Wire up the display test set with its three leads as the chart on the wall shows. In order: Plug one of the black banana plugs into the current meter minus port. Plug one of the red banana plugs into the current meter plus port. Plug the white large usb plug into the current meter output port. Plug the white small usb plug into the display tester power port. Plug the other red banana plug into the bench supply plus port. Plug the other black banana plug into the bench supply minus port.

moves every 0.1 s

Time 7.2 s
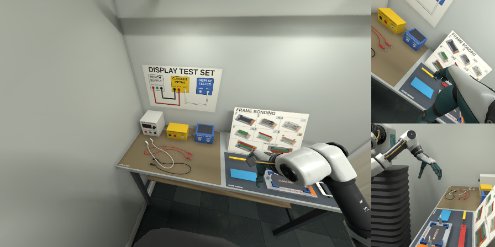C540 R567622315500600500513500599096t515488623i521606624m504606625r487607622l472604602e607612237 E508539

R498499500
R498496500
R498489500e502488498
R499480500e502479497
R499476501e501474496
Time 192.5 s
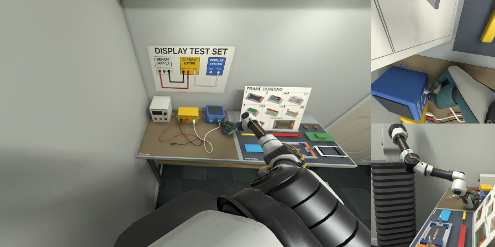C549 R561671397420508559506600495000t515537624i516557626m507545563r490543555l478542551e584608294 E472548

R499497499500500497500t500494499i499505499m500500502r500499502l500499501
R500497499500500497500t500495500i499505499m500497504r500498506l501498505
R502497497500500497500i499503500m500500505r500499504l500499504
R505497495500500497500m500500504r500497504l500499503
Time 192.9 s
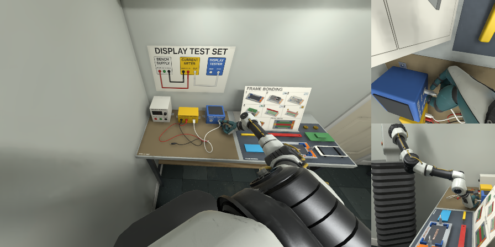C549 R561671397420511559510599495006t515532624i515562625m507543566r490542560l478540554e585608293 E472548

R508497493500500496500m500502505r500499505l500499504
R510496491500500495500i500499500m500500506l501499504
R510492489500500492500r500501503
R510488486499500488500r500500502l501500502
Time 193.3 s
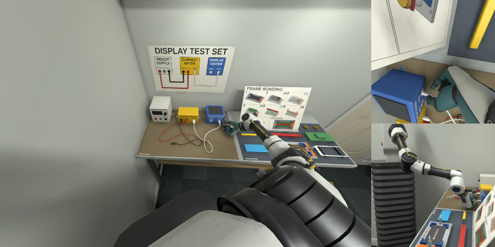C549 R565670394421516559516599494006t515531624i515562625m507544573r490540565l479539559e589606290 E472548

R507481484499500485500
R503475483499500483500m499500501
R499473484499500482500
R497474486499500483500
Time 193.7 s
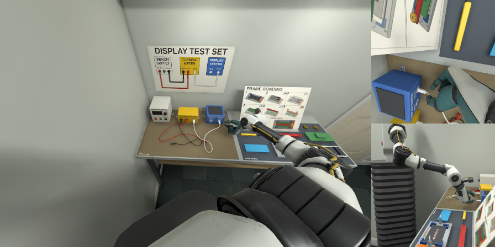C549 R567663388426534559537593493006t515531624i515562625m506544574r490540566l479539560e600595284 E472548

R497482491500500488500
hold
hold
hold
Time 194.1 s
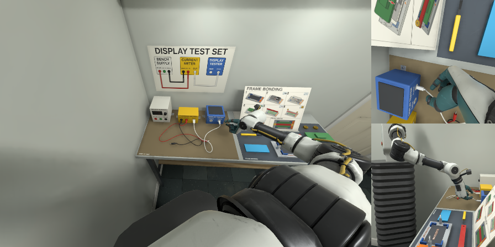C549 R567659386430541559546588493006t515531624i515562625m506544574r490540566l479539560e604589284 E472548

hold
Rt500499501i500502501
Rt500490502i499513502
Rt500475502i499528501
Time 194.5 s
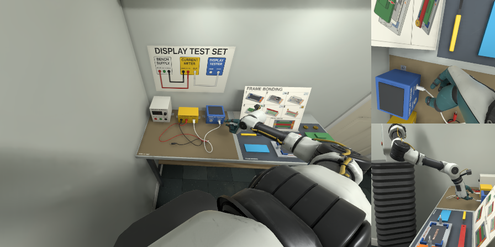C549 R567659386430541559546588493016t515526626i515570627m506544574r490540566l479539560e604589284 E472548

Rt500464499i500537498
Rt500467497i501530496
hold
hold
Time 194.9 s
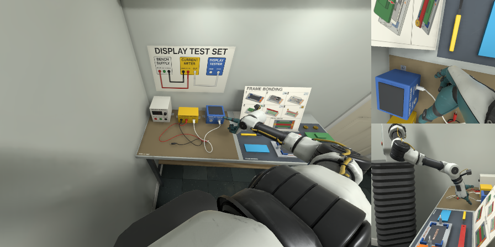C549 R567659386430541559546588493070t515489623i516605624m506544574r490540566l479539560e604589284 E472548

hold
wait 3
R499497501501499499500
R500495503504498498500
R501493507508496497500
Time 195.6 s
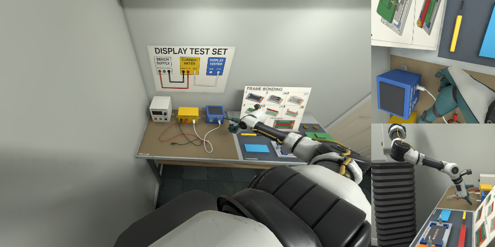C549 R567659387430541559547588495072t515488623i516605624m506544574r490540566l479539560e604589284 E472548

R503490511511494495500
R504486515515492493500
R504482517519490490500
R503480517522488488500
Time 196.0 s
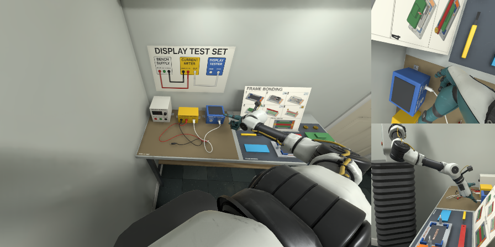C549 R568655392427536558553583515072t515488623i516606624m506544574r490540566l479539560e604590283 E472548

R500476517525485486500
R497473515528482484500
R493471512530479482500
R489470507531477480500
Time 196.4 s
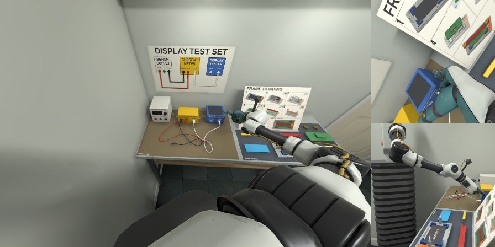C549 R568645398421532553560560553072t515488623i516606624m506544574r490540566l479539560e604591282 E472548

R484470502532475479500
R479473494533473477500
R474477486533470476500
R470483478533468475500
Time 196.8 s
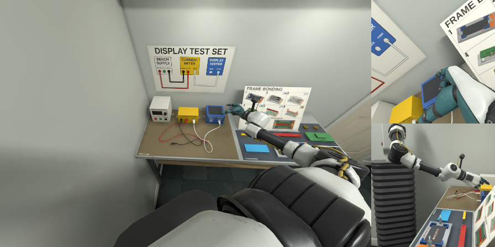C549 R561636397415537538545513588072t515488623i516606624m506544574r490540566l479539560e603594280 E472548

R467488470532466476500
R466495462531465476500
R467502455528464477500
R470509451526464478500
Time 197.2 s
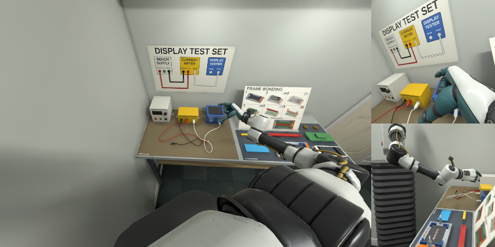C549 R549635384417553518500468595072t515488623i516606624m506544574r490540566l479539560e603595278 E472548

R474516447524464479500
R479520445522464481500
R485523444519465483500
R490525444516466485500
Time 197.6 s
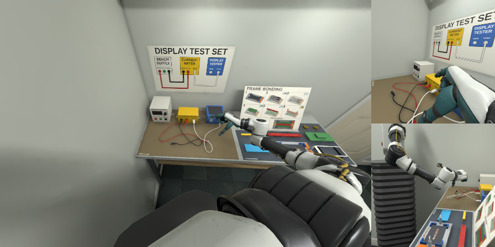C549 R541643364429570501450449570072t515488623i516606624m506544574r490540566l479539560e604596276 E472548

R495525447513468488500
R499523451510471490500
R502521456508473491500
R503518461506477492500
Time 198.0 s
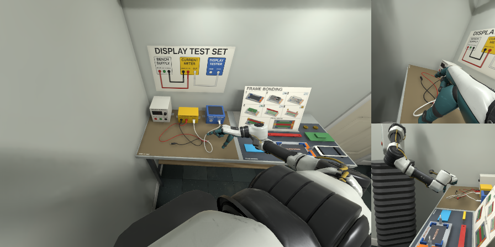C549 R541653345442580488422449537072t515488623i516606624m506544574r490540566l479539560e603597275 E472548

R504514468504481494500
R504511474502485496500
R504507482501489497500
R502504489501494498500
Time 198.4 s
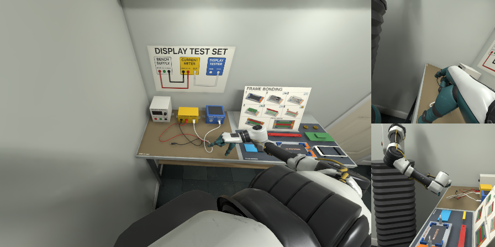C549 R543658334450584480414453517072t515488623i516606624m506544574r490540566l479539560e603598274 E472548

hold
R499499499500499500500
R499498500
hold
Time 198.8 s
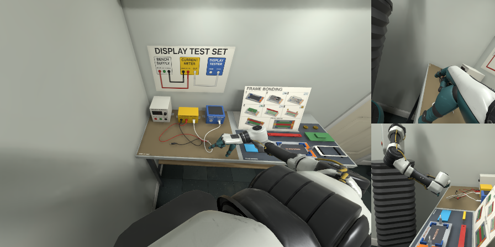C549 R544659333451585479413453515072t515488623i516606624m506544574r490540566l479539560e603598274 E472548

hold
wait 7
R498490500501497498500t500512502i499486502
R498483500503493496500t500516501i499482498
R497478500507487492500t500514498i500485495
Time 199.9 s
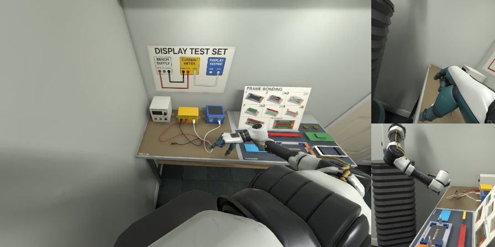C549 R544656333454586478411455511055t515498625i515592625m506544574r490540566l479539560e604595276 E472548

R497479500509481489500t500509494i501487484
R496480499511478486500t500510487i501489486
R496482499511477485500t501510485i501490490
R496484499511477484500t501511488i501490497
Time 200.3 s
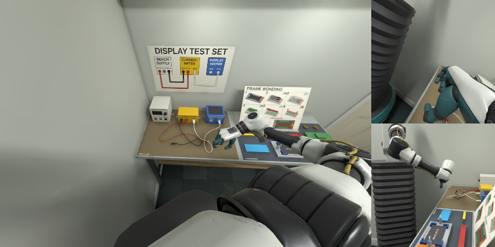C549 R543650333473595481406470482032t516513612i516576609m506544574r490540566l479539560e606585283 E472548

R496486499511478485500t501512494i501489499
R497487499509482487500t501510498i501489500
R497488498507487491500t501510500i501495500
R498492499504493495500i501496500
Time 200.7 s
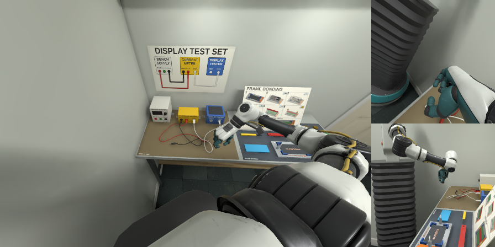C549 R543645333494599489410489457013t517526607i518564608m506544574r490540566l479539560e605583288 E472548

Rt500505500
Rt499496499i500497499
R499498499t500499498i500495498m500500498r500500498l500501498
Rt501500500i499500500m501500500r499500500l500501500
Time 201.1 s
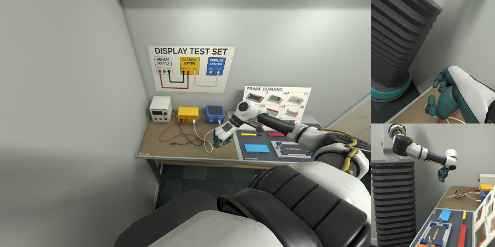C549 R543645333495599490411491455010t517527606i518561607m506544574r490540566l479539559e605582288 E472548

Rt501502499i500499499m501500500r500500499l500500499
Rt500503501i499502501m500500501r500500501l500500501
Ri500501500
R499499500
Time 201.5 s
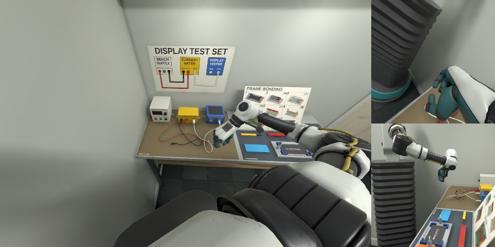C549 R543645333495599490411491455007t517531607i518562608m506543574r490540566l478539559e605582288 E472548

hold
R498499500
hold
hold
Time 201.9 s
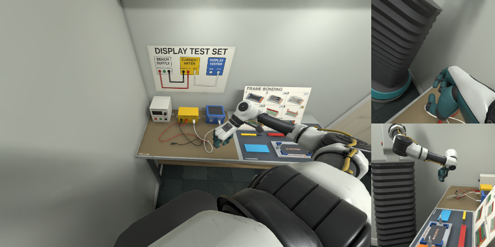C549 R543645333495599490411491455007t517531607i518562607m506543574r490540566l478539560e605582288 E472548

hold
hold
B500499507
B501498519
B503497533
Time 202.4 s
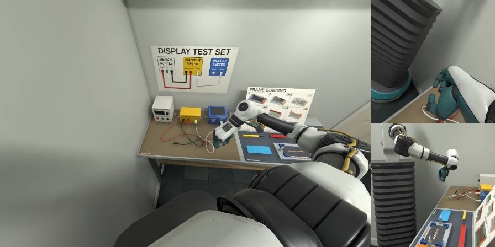C548 R543645333495599491411491455007t517531607i518562607m506543574r490540566l478539560e605583287 E472548

B504497546
B505496557
B506495566
B507494574
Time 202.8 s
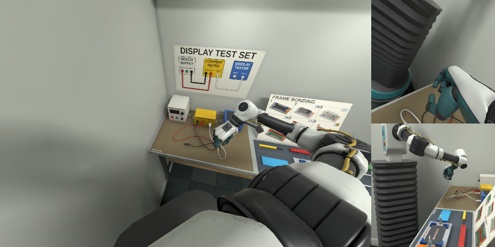C549 R543645333495599490411491455007t517531607i518562607m506543574r490540566l478539560e606583285 E472548

R499499500 B507493579
B507493581
B506494579
B506494575
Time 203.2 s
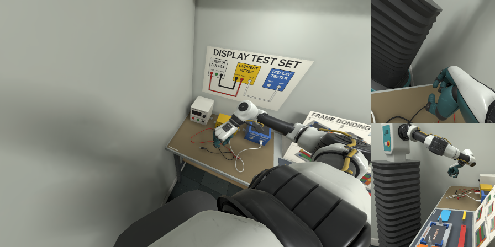C549 R543645333495599490411491455007t517531607i518562607m506543574r490540566l478539560e606583284 E472548

B506494569
B506495562
B504496551
B503497538
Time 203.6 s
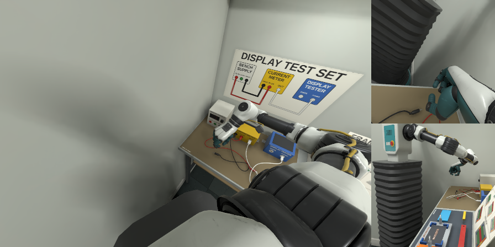C549 R543645332495599490411491455007t517531607i518562607m506543574r490540566l478539560e606583286 E472548

B502498525
hold
hold
hold
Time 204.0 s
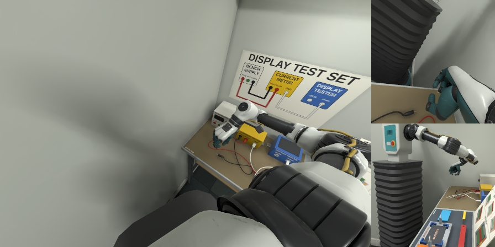C549 R543645333495599490411491455007t517531607i518562607m506543574r490540566l478539560e605583288 E472548

hold
hold
hold
E498501
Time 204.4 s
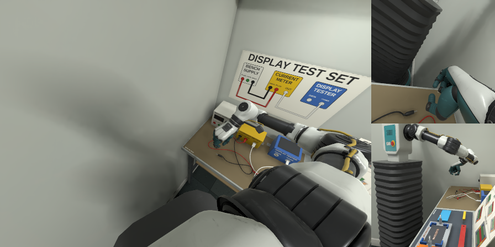C549 R543645333495599490411491455007t517531607i518562607m506543574r490540566l478539560e605583288 E472548

E482502
E452504
E418506
E394508
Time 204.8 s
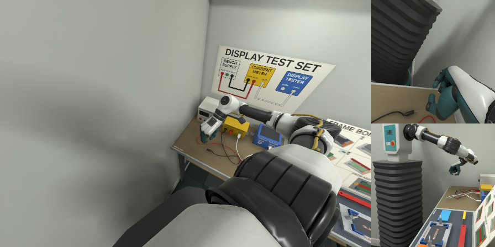C550 R521644340497599490422491438007t517531607i518562607m506543574r490540566l478539560e590582308 E461549

E389508
E406507
E438504
hold
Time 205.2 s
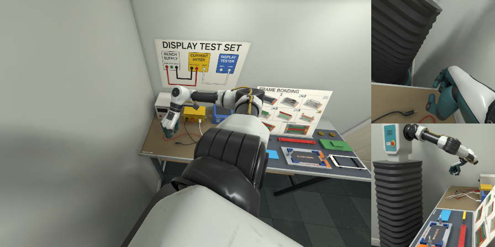C551 R479644340501599489449491414007t517531607i518562607m506543574r490540566l478539560e555581336 E440550

hold
hold
hold
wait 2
R509503507
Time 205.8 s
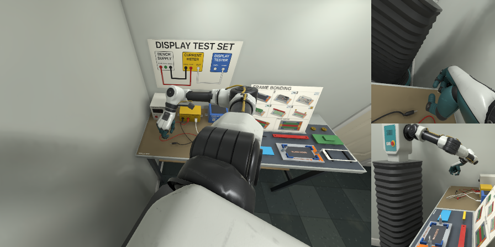C551 R476644340501599489452491413007t517531607i518562607m506543574r490540566l478539560e552581338 E438551

R521509515501498499500
R534517526502496497500
R541524531503493496500
R545529534504491495500
